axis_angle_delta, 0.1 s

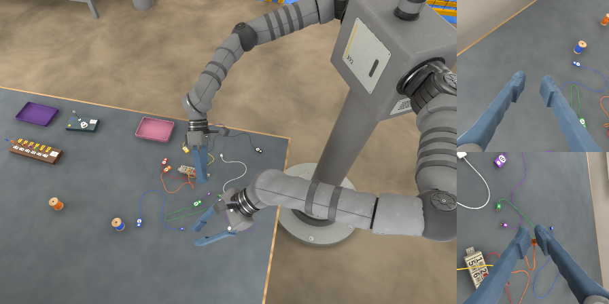R 673 106 94, 19 71 -68, 43 56 71, 7. L 732 318 187, 77 0 -64, 0 -100 0, 24. Camera 730 610 1016, -16 -52 -84, -95 31 -2

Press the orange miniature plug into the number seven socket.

right position: 1.0 -0.7 0.1; rotation: -0.47 -0.66 0.58 11.1; gripper: 0.8
left position: 0.0 0.0 0.0
